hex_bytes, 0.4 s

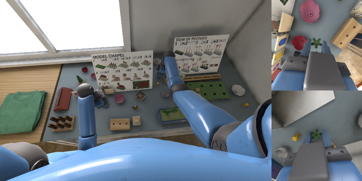R 193 784 583, -14 99 2, 16 0 99, 37. L -199 717 297, 23 97 8, 38 -1 -93, 39. Base. Camera 817, 0 87 49, 100 0 0

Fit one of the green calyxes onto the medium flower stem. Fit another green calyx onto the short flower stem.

800800800800800800FF989BC596978818BF626B0A800800800
